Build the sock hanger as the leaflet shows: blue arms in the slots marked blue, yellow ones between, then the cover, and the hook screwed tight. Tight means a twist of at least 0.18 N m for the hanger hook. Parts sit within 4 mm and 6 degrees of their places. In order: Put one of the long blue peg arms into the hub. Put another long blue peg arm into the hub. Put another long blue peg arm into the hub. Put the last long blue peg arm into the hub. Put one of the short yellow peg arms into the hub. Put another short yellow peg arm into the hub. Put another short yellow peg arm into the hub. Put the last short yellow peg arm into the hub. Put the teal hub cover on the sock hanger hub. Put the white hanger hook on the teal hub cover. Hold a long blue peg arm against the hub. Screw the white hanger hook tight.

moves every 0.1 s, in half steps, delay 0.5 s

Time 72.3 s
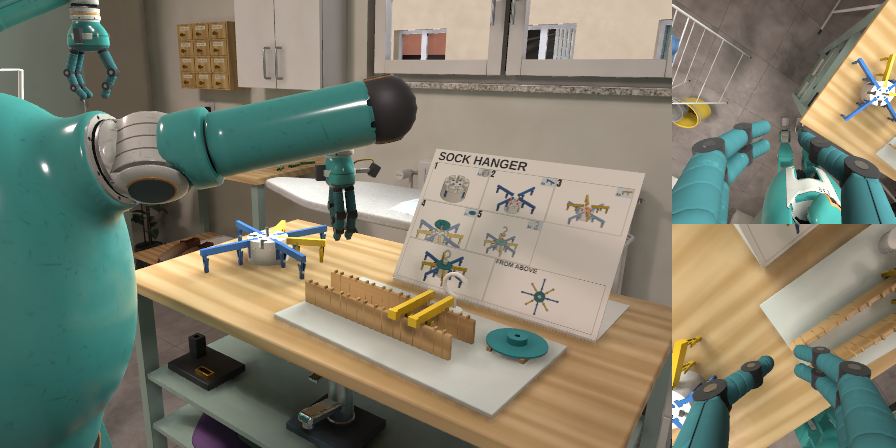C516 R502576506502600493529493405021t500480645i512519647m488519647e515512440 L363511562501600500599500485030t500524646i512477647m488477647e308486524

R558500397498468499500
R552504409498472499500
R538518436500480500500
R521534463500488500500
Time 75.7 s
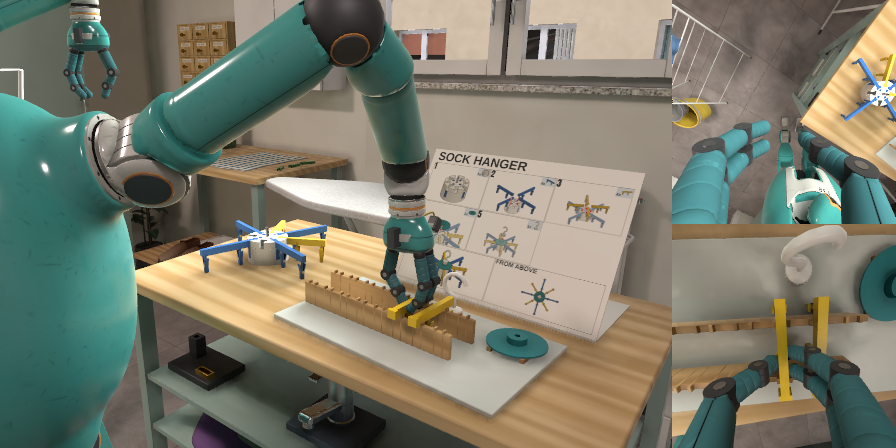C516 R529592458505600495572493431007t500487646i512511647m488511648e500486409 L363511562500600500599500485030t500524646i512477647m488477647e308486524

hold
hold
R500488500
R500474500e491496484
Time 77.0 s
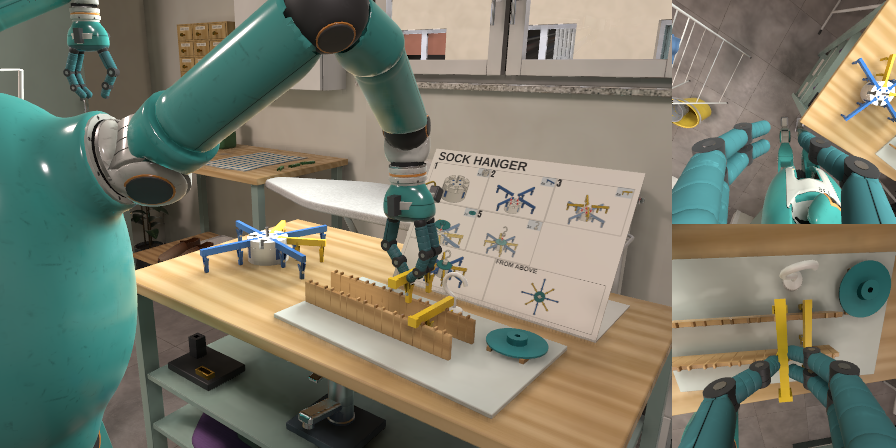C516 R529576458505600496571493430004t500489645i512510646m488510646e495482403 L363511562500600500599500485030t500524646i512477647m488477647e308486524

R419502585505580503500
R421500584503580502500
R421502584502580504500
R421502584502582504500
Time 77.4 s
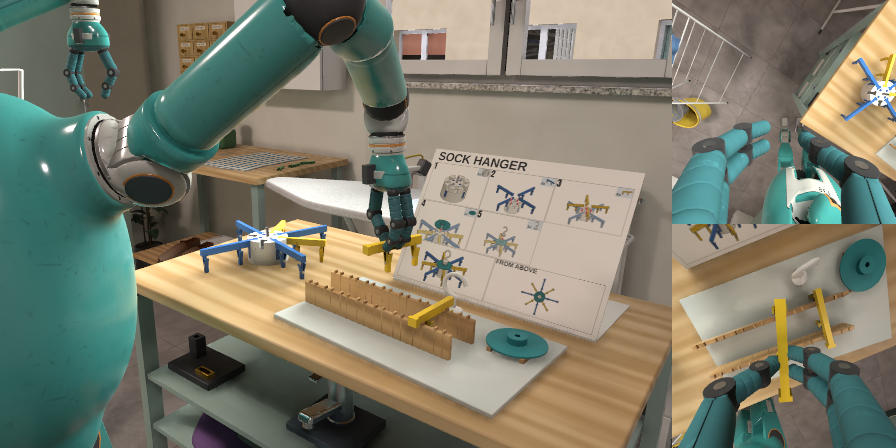C516 R519568469504600496543494410004t500489645i512510646m488510646e495480407 L363511562500600500599500485030t500524646i512477647m488477647e308486524

R421500584502582504500
R420500586502582504500e532616611 Le500498500
R418500589502584504500e510598622
R417500591499586504500e489578627
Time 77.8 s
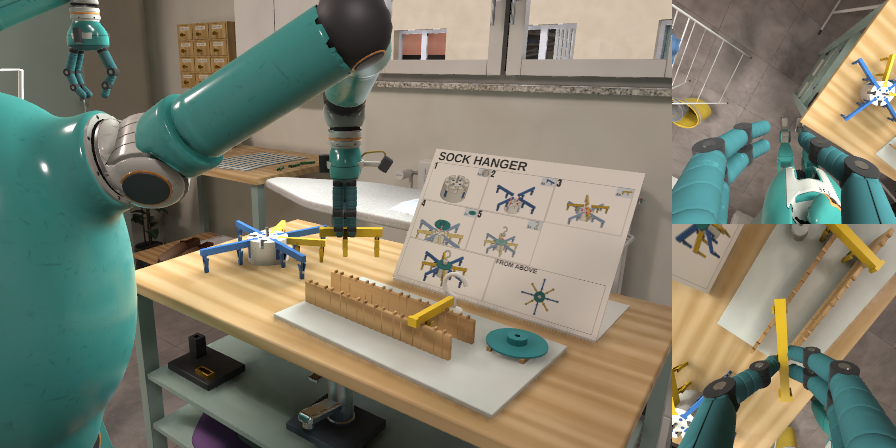C516 R501568488501600497485497401004t500489645i512510646m488510646e505489418 L363511562500600500599500485030t500524646i512477647m488477647e308486524

R415500590498584506500
R416500588499582504500
R420508583497580505500
R436522567498566503500
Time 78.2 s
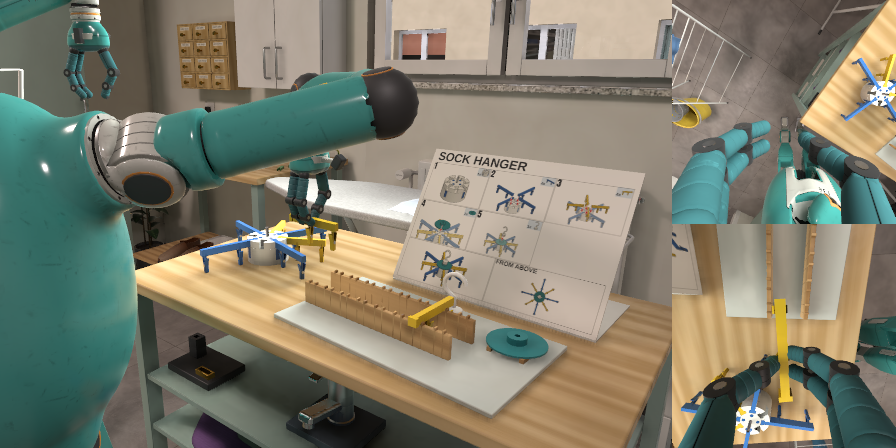C516 R484568506497600498432497427004t500489645i512510646m488510646e515513439 L363511562500600500599500485030t500524646i512477647m488477647e308486524

R456544545498546503500
R477564523500524503500
R491578509502508501500
R500568500502502501500
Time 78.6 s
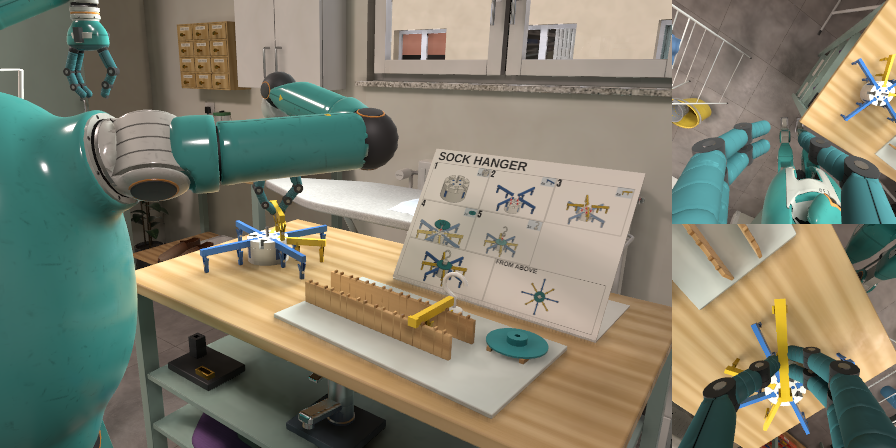C516 R465568526495600500402495481004t500489645i512510646m488510646e510527465 L363511562500600500599500485030t500524646i512477647m488477647e308486523

R501544498
R500520500
hold
hold
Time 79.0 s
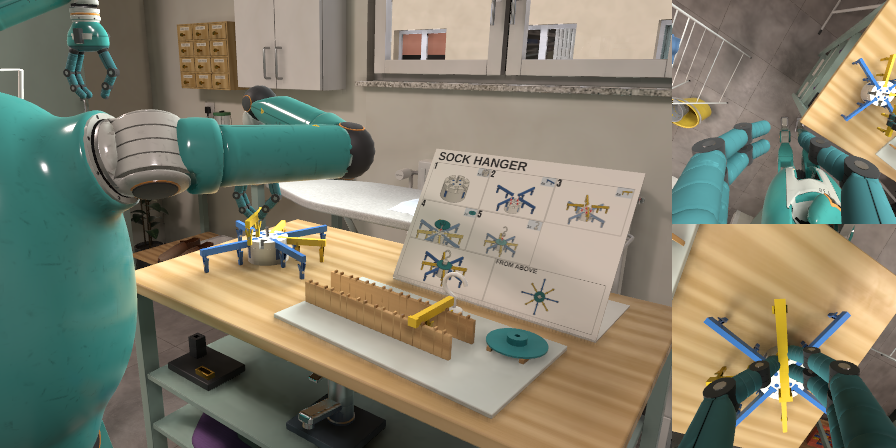C516 R455577537493600500402493517004t500489645i512510646m488510646e503533478 L363511562500600500599500485030t500524646i512477647m488477647e308486523

R501506498
R503510500500498497500
R503512500
R500510500
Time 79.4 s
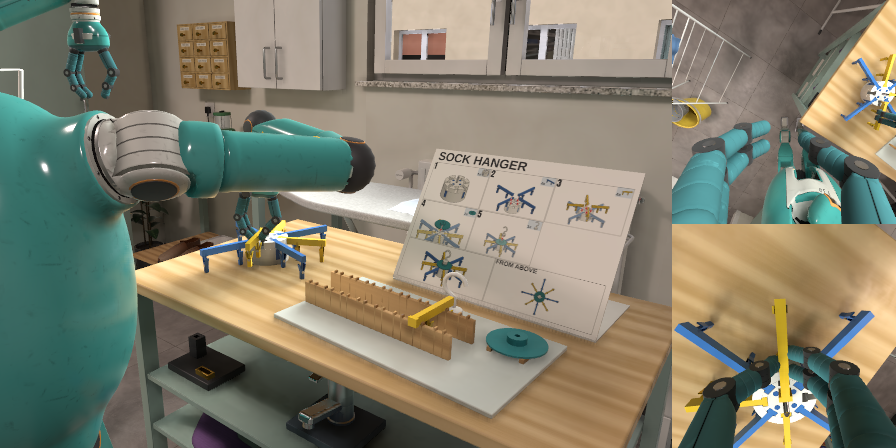C516 R455587537493600501402493518004t500489645i512510646m488510646e503538476 L363511562500600500599500485030t500524646i512477647m488477647e308486523

R498514499
R500516500
R500518500
R500518500
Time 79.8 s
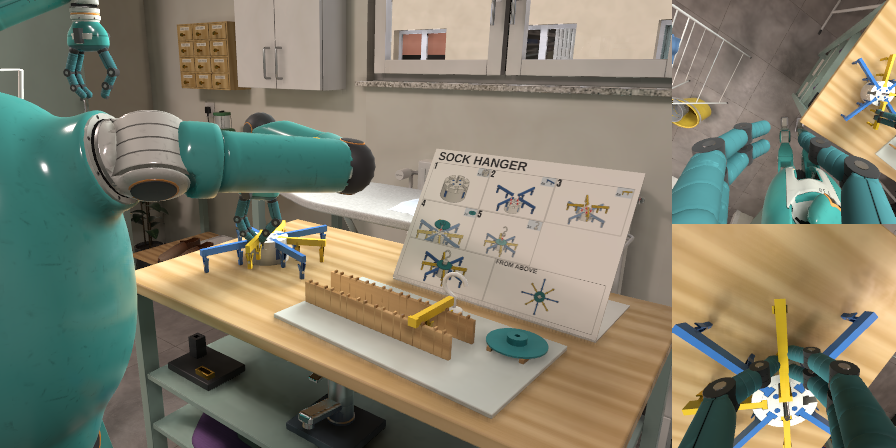C516 R455589537494600501402494517004t500489645i512510646m488510646e503539476 L363511562500600500599500485030t500524646i512477647m488477647e308486523

R500514500
R500508500
R500504500
hold
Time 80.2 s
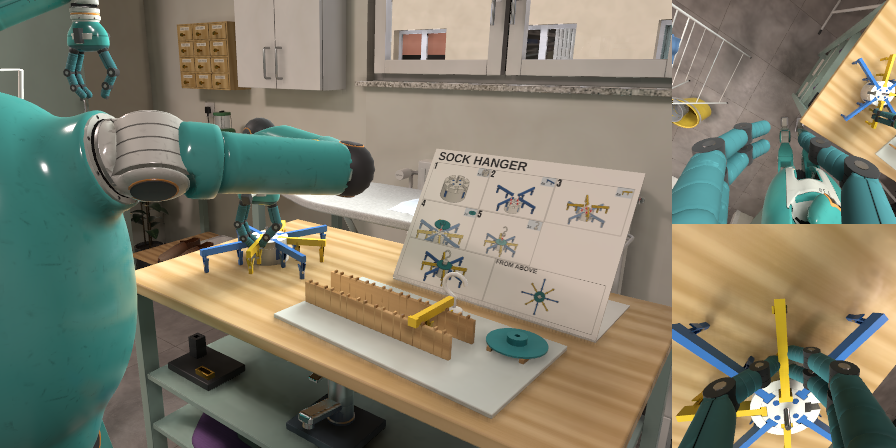C516 R455592537494600501402494517004t500489645i512510646m488510646e503540476 L363511562500600500599500485030t500524646i512477647m488477647e308486523

hold
R500502500t500512495i500490496m500489496
R500500500t500499500i500499500m500499500
Rt500499500i500501500m500501500
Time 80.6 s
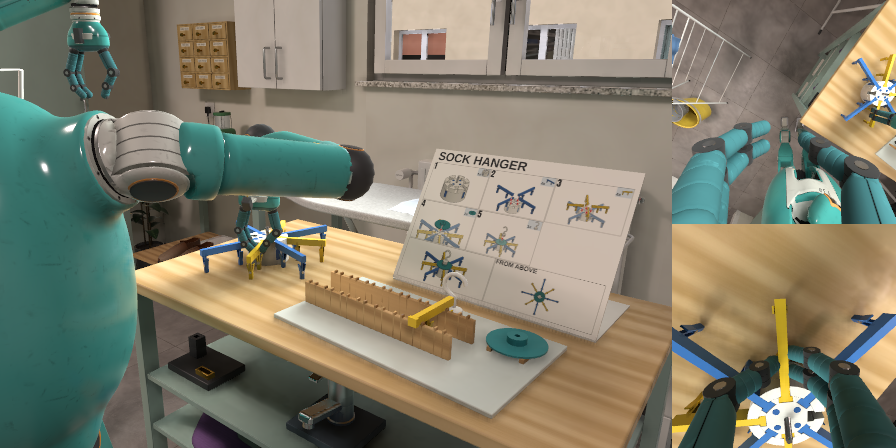C516 R455594537494600501402494517004t500489645i512510646m488510646e503541476 L363511562500600500599500485030t500524646i512477647m488477647e308486523

R500498500t500498500i500503500m500503500
R501490498t500497500i500504500m500504500
R501474498t500494500i500507500m500507500
R505446496t500495500
R512426489500502500500t500497500
R535430464498508499500
R558446438498512499500
R577470417500516500500
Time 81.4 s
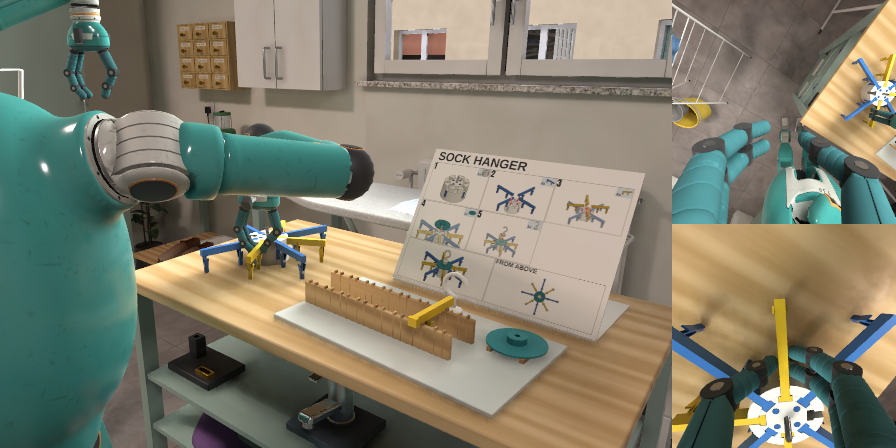C516 R455594537494600501402494517010t500485645i512513646m488513647e503541476 L363511562500600500599500485030t500524646i512477647m488477647e308486523

R587490407500518500500
R592498401500520500500
R592500401500518500500
R593500402497518500500
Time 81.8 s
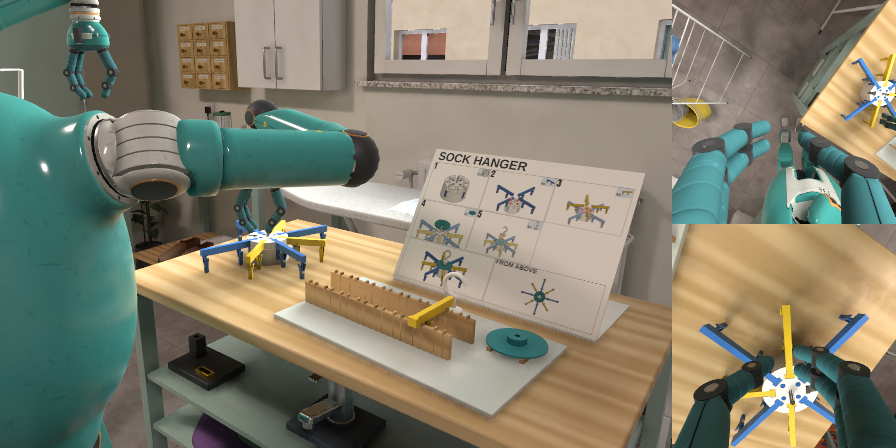C516 R459580533495600501402494520020t500481645i512518647m488518647e506534473 L362511562501600500599500485030t500524646i512477647m488477647e308486523

R592500403497518500500
R592498403500520500500e436366411
R595498403500520500500e431392427
R595498403500520500500e438424442
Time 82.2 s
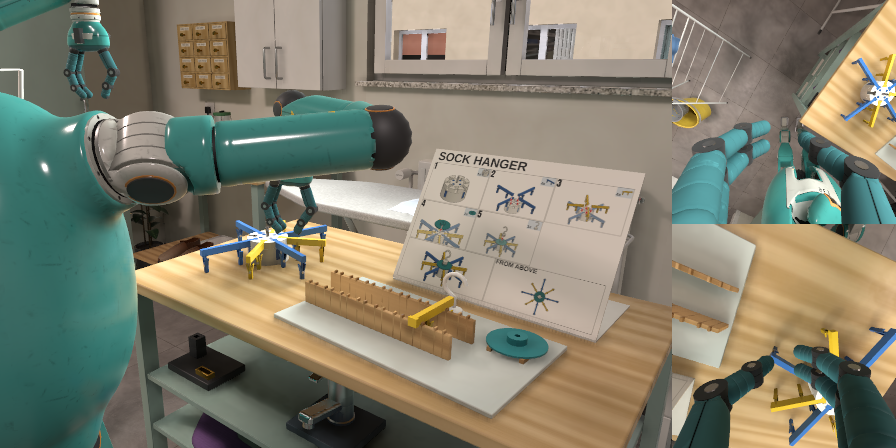C516 R477576514495600503406494533021t500481645i512518647m488518647e515521446 L363511562501600500599500485030t500524646i512477647m488477647e308486523

R596498401498520499500e450448453
R596498401498518499500e463468459
R593500402500518500500e474482464
R587500407500518500500e482492473
